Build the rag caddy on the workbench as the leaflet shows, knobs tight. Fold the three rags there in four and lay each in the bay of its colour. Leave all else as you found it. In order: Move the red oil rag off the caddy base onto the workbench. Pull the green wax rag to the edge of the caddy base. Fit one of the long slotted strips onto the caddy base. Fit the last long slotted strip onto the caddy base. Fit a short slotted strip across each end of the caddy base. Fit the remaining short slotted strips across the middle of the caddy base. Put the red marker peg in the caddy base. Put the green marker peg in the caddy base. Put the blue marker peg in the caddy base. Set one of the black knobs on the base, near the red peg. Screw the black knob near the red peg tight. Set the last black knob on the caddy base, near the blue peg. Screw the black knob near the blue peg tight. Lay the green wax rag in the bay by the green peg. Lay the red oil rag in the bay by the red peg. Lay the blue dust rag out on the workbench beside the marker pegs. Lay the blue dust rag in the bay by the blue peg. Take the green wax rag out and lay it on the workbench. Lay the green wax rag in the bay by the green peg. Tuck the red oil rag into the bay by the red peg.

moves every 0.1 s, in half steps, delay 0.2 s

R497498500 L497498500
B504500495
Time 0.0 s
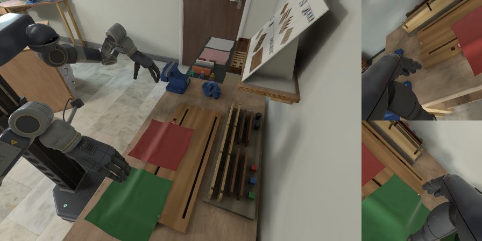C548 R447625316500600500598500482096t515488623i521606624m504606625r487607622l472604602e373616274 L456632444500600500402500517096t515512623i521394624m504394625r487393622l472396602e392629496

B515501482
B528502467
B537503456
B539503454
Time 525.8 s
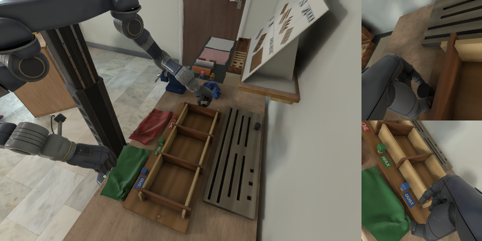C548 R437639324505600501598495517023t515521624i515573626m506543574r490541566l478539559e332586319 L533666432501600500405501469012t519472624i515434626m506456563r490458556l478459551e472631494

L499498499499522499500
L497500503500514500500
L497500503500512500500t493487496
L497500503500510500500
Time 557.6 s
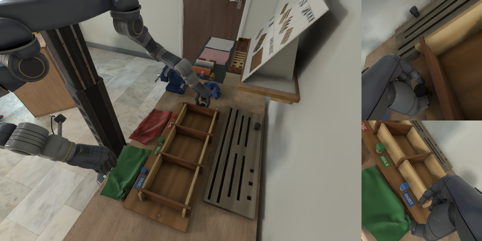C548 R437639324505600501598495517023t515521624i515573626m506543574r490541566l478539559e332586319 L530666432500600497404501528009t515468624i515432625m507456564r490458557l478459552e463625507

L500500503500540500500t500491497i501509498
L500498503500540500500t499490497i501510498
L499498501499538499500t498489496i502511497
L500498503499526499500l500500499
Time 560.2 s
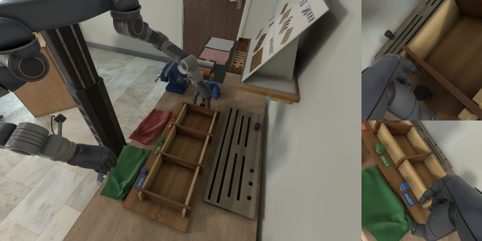C548 R437639324505600501598495517023t515521624i515573626m506543574r490541566l478539559e332586319 L530666432500600498423501564052t515499625i515407626m507457574r490460566l478461560e467615516

L502498504503488500500t500490499i500508499
L502500504503484500500t500501500i500498500
L502502504503478500500t500495500i500505500m500500499r500500499l501500499
L501500501501476499500t500497500i500505500m499500500r500501500l501500500
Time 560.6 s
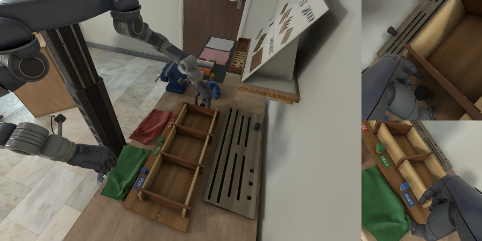C548 R437639324505600501598495517023t515521624i515573626m506543574r490541566l478539559e332586319 L531666432500600499418501558035t515487624i515418626m507457574r490460566l478461560e467618513

L500498500500474500500i500503500r500500501
L500500503500472500500t500501500i500501500r500500501
L499500501501474499500t500496499i500506499m500500499r500500499l500500499
L499500501500474500500t500498500i500504500m501500500r500500499l500501500
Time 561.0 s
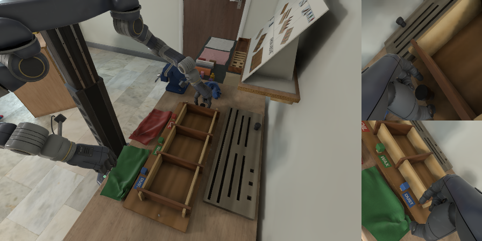C548 R437639324505600501598495517023t515521624i515573626m506543574r490541566l478539559e332586319 L531667432500600500409500541031t515485624i515420626m506457574r490460566l479461560e464624509

L499500501500474500500t500497500i500503500
L499500501500480500500t500492499i501507499m500500499r500499499l500500499
L500500500500486500500t500499500i500503500m500499500r500500501l500499500
Lt499500500i500499500m500500501r500500501
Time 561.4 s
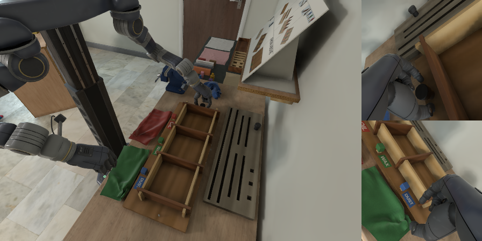C548 R437639324505600501598495517023t515521624i515573626m506543574r490541566l478539559e332586319 L531667432500600500402500522026t515482624i515425626m507457574r490460566l479461560e463629503

Lm500500501l500500501
Lt500501500
hold
Lt500496500i499504500
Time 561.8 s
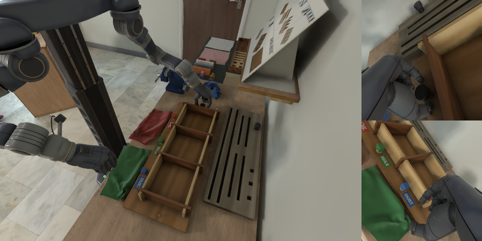C548 R437639324505600501598495517023t515521624i515573626m506543574r490541566l478539559e332586319 L532667432500600500402500518024t515481624i515426625m506457574r490460566l478461560e463630502

Li500504500
Lt500496500i500505500
Lt500496500i500505500
Li500505500
Lt500497500i500505500
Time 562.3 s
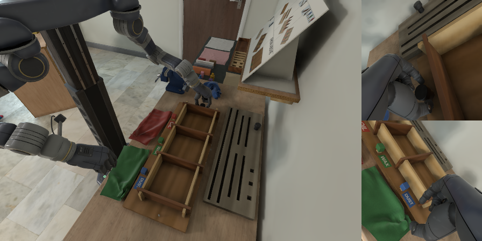C548 R437639324505600501598495517023t515521624i515573626m506543574r490541566l478539559e332586319 L532667432500600500402500518018t515477624i515431625m506457574r490460566l478461560e463630502

Lt500501500i500501500
Lt501491498i502510497m500500499r500500498l501500499
Lt502481494i503519493m500500497r500500497l501500497
Lt502474491i504525490m500500497r500500497
Lm500500497r500500497l501500497
Lt502475492i503524491m500500497r500500497
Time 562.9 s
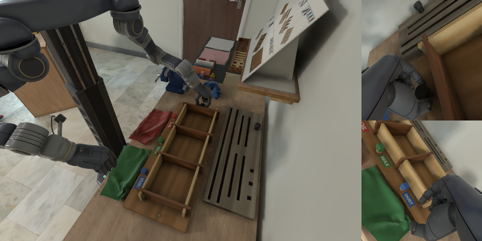C548 R437639324505600501598495517023t515521624i515573626m506543574r490541566l478539559e332586319 L532667432500600500402500518012t516473624i516435625m506457572r490460564l479461558e463630502

Lt502474491i503526489m500500497r500500497l500500498
Lt502472490i504528489m500500497r500500497l500500498
Lt503472490m500500497l500500498
Lm500500497r500499497l500499498
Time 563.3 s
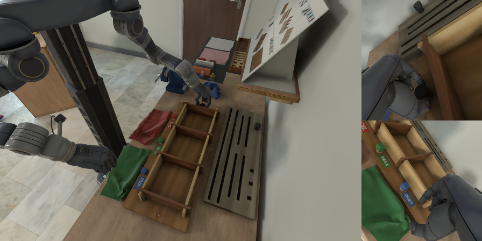C548 R437639324505600501598495517023t515521624i515573626m506543574r490541566l478539559e332586319 L532667432500600500402500518011t515472624i515436625m507457568r490460560l479461555e463630502

Lm500500497l500499498
hold
Lm500499498r499499499l500499499
hold
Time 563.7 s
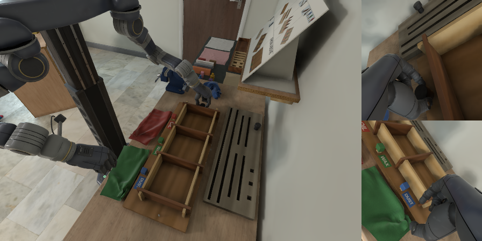C548 R437639324505600501598495517023t515521624i515573626m506543574r490541566l478539559e332586319 L532667432500600500402500518011t515472624i516436625m507456564r490459557l479460552e463630502

L497500503500502500500
L497500503500506500500r500498499l500499499
L499498504500508500500t503471489i505529487m500499500
L500498503500510500500t504467486i506532484
L499500501500512500500t503467486i506533484
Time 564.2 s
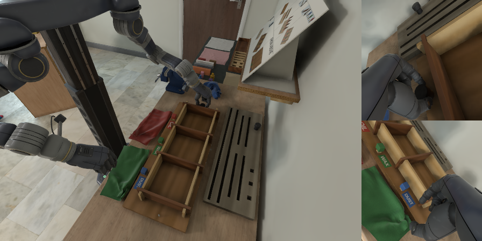C548 R437639324505600501598495517023t515521624i515573626m506543574r490541566l478539559e332586319 L532667432500600500402500522012t516472624i515436625m507455563r490457556l478458551e463629503

L497500503500512500500i506532485
L497498503500512500500
L499498501500512500500
L499500501500512500500
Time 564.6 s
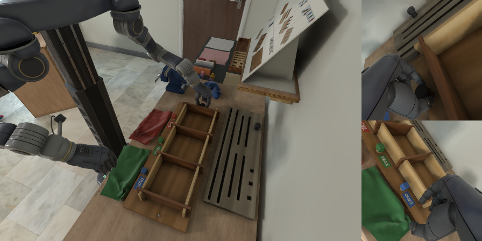C548 R437639324505600501598495517023t515521624i515573626m506543574r490541566l478539559e332586319 L532667432500600500405500530011t518472624i515436625m507455563r490457556l478458551e463627506

L499498501500512500500
L499498501500512500500t498468486
L499500501500512500500
L499498501499512499500e506484514
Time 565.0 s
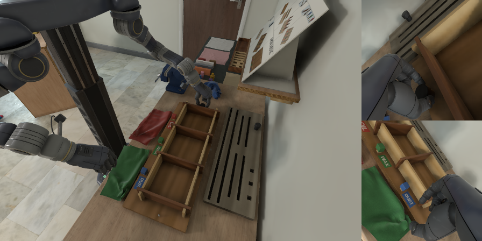C548 R437639324505600501598495517023t515521624i515573626m506543574r490541566l478539559e332586319 L532667432500600501408500538011t520472624i515436625m507455563r490457556l478458551e464624508

L499498501500512500500
L499498501500512500500
L497498500500512500500t495468487i507533484
L497498500500512500500
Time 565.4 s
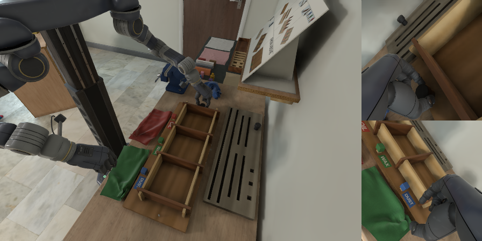C548 R437639324505600501598495517023t515521624i515573626m506543574r490541566l478539559e332586319 L532667433500600501411500546011t521472624i515436625m507455563r490457556l478458551e465622511

L497498500499514501500t493468487i506533484
L497498500497514500500
L499498499499512499500
L499498499500510500500
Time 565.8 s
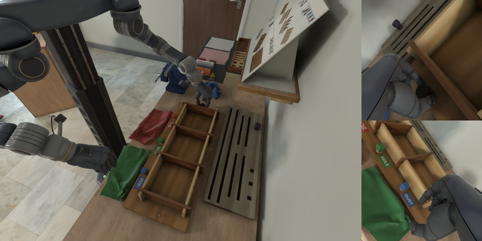C548 R437639324505600501598495517023t515521624i515573626m506543574r490541566l478539559e332586319 L532667433500600500415500553011t521472624i515436625m507455563r490457556l478458551e466619513

Lt492468486
L499500499500506500500
hold
L497498500500506500500
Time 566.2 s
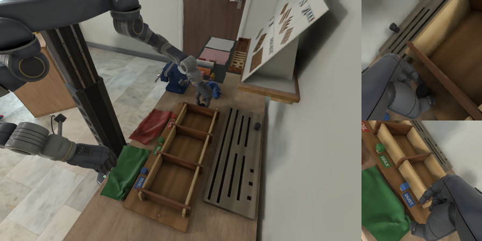C548 R437639324505600501598495517023t515521624i515573626m506543574r490541566l478539559e332586319 L532667433500600500418500557011t521472624i515436625m507455563r490457556l478458551e467617513

L497498500500506500500t491468486i506534483
L499500499499510499500
L499498499499512499500
L499498501500510500500
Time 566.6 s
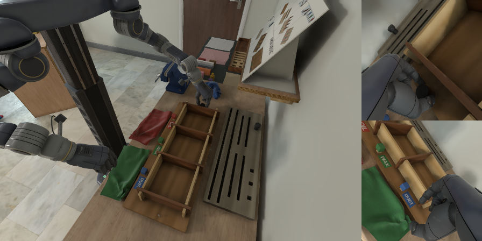C548 R437639324505600501598495517023t515521624i515573626m506543574r490541566l478539559e332586319 L532667432500600500420500560011t520472624i515436625m507455563r490457556l478458551e468616514

hold
L503500505500506500500
Lt493468486i505532484
L503500505500504500500
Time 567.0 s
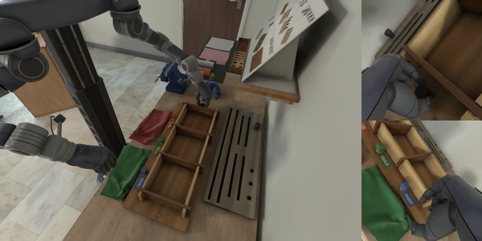C548 R437639324505600501598495517023t515521624i515573626m506543574r490541566l478539559e332586319 L531667432500600500423500564010t518472624i516438625m507455563r490457556l478458551e469615515

L503500505501506499500
hold
L503500505500504500500
L503500505500506500500
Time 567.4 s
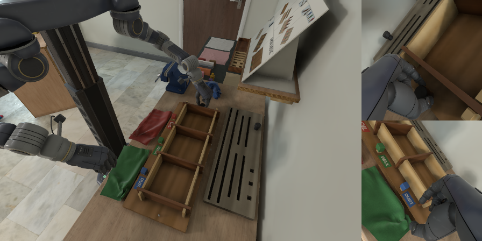C548 R437639324505600501598495517023t515521624i515573626m506543574r490541566l478539559e332586319 L531667432500600500425500566010t518472624i516437625m507455563r490457556l478458551e469614515

hold
L508498509501504499500
L508498509501504499500
L506500511501504499500
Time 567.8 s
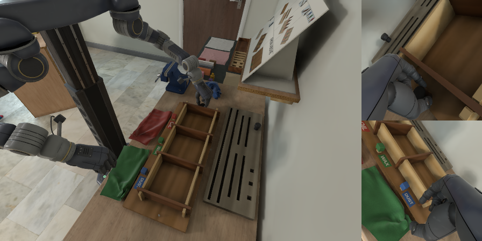C548 R437639324505600501598495517023t515521624i515573626m506543574r490541566l478539559e332586319 L531667431500600499427500569009t515471624i517440624m507455563r490457556l478458551e470613516

L505500510501506499500
hold
hold
Lt507471487i503522488
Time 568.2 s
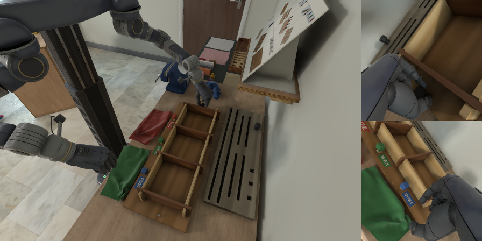C548 R437639324505600501598495517023t515521624i515573626m506543574r490541566l478539559e332586319 L530667431500600499430501571000t511465622i518448621m507455563r490457556l478458551e470612516

Lt510485494i501506498
Lt508488496i500502501
L500498500t508488495i501504499
Li501505498
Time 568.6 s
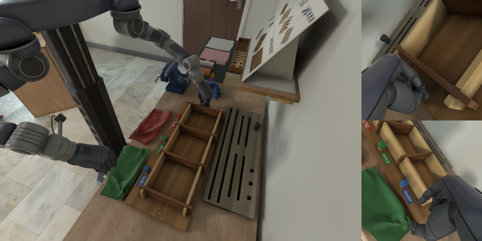C548 R437639324505600501598495518023t515521624i515573626m506543574r490541566l478539559e332586319 L531667433501600500430501571000t510449616i520465614m507455563r490457556l478458551e470612517

Lt505520508i496479511m500502508r500502507l501502506
Li496481511m500502511r500503510l501503509
Lt504518506i498485509
Li499488507
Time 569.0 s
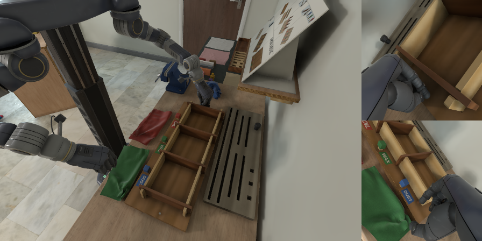C548 R437639324505600501598495517023t515521624i515573626m506543574r490541566l478539559e332586319 L532667432501600500430501571000t509453619i519461619m507457570r490459562l479460556e470611517

Lt506506502i500492503l501500500
Lt502500501i500499501l501500500
L499490501t501496500l500500501
L499474501501498501500t500496500l500500501
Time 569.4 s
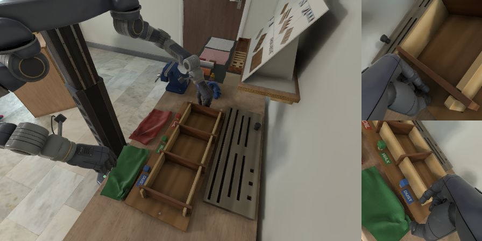C548 R437639324505600501598495517023t515521624i515573626m506543574r490541566l478539559e332586319 L532667432501600500430501571000t514466624i518450625m507457574r490460566l479461559e470611517

L500460503500496503500t500501500i498492500e514480505
L507458504499494501500t501502500e516480503
L516462506500492500500t501505500i498490500l500500499e516486501
L519464506500490500500t501506500i499492500e517488499
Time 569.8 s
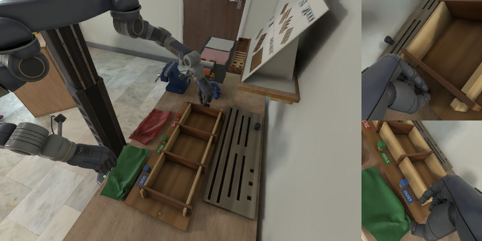C548 R437639324505600501598495517023t515521624i515573626m506543574r490541566l478539559e332586319 L532661433500600500428500570000t514464624i517445625m507457574r490460566l479461560e472609517

L522466506500488500500t500506500i499493500
L522468506500488500500t500508500i499493500
L516474506500492500500
L507486504i500497500
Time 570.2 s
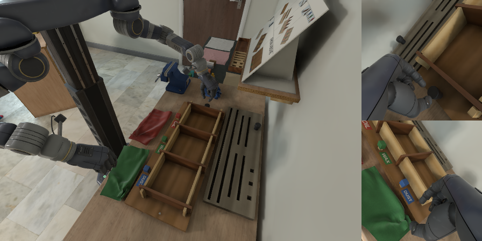C548 R437639324505600501598495517023t515521624i515573626m506543574r490541566l478539559e332586319 L537653434499600500422499563012t515472624i515434625m507457574r490460566l479461559e476606517

hold
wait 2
Li500498501m499500501
Lt500508502i501490502m499498508
Lt500520502i500478501m498489531
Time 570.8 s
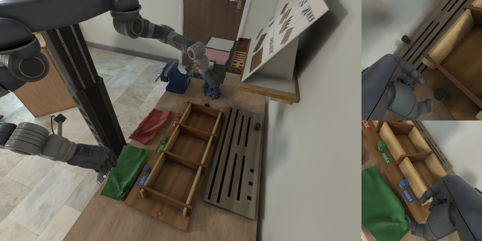C548 R437639324505600501598495517023t515521624i515573626m506543574r490541566l478539559e332586319 L538651434499600500421499562017t515476624i515430626m506457574r490460566l479461559e477605517

Lt500528500i503471499m498460547
Lt500527497i505476497m499448539
Li507486497m502453517
Lm502474502
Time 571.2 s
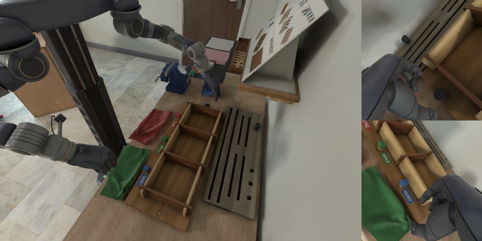C548 R437639324505600501598495517023t515521624i515573626m506543574r490541566l478539559e332586319 L538651434499600500421499562079t515504625i518399626m504420624r490460566l479461559e477605517

Li503497499
Lm501496499
Lt500499501i501502501m501500500
L499500501500498500500m500501500
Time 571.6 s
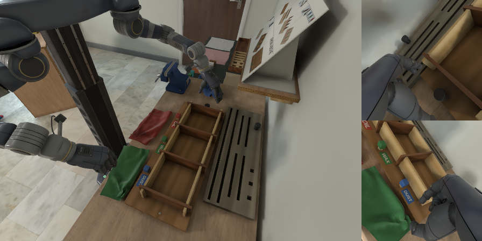C548 R437639324505600501598495517023t515521624i515573626m506543574r490541566l478539559e332586319 L538651434499600500421499562096t515512623i524394624m506395626r490460566l479461559e477605517

L499502501500496500500t500495501i500505501m500503500
L497504500500494500500m500504500
L499506499500494500500t500495501i500502500
L499508499500494500500t500498500i500496499
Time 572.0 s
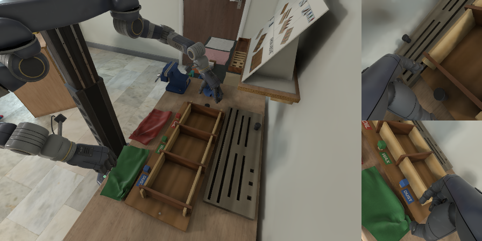C548 R437639324505600501598495517023t515521624i515573626m506543574r490541566l478539559e332586319 L538652434499600500420499560092t515507624i524402627m506397626r490460566l479461559e477606517

L497508500501494499500t500495500i500501498m500504500
L497506500500494500500i500504499m500504500
L499506499500494500500t500495500i500508499m500507500
L500506500500494500500t500495500i500503500m500504500
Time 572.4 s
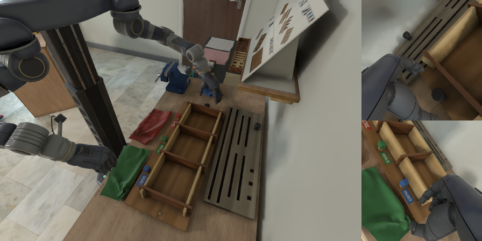C548 R437639324505600501598495517023t515521624i515573626m506543574r490541566l478539559e332586319 L538653434499600500417499556083t515502624i523405626m506402626r490460566l479461559e476608516

L499506499500494500500t500495500i500503500m500507500
L499508499500492500500t500495500i500503500
L499508499499494499500t500495500i500506500m500507500
L497508500500494500500t500496500i500503500
